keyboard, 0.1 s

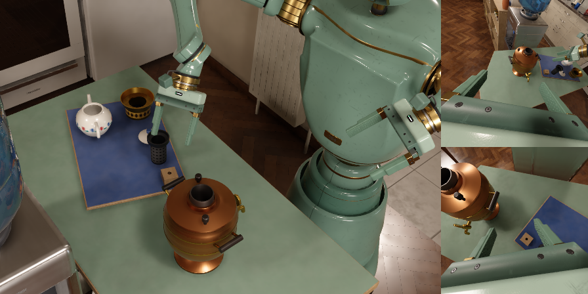R -66 934 991, -20 82 -54, -93 0 36, 80. L 332 758 779, -81 57 -17, -22 -2 98, 110. Base. Camera 1147, 4 70 71, 100 -6 0

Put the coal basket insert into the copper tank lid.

R> a7 f8 w19 e1
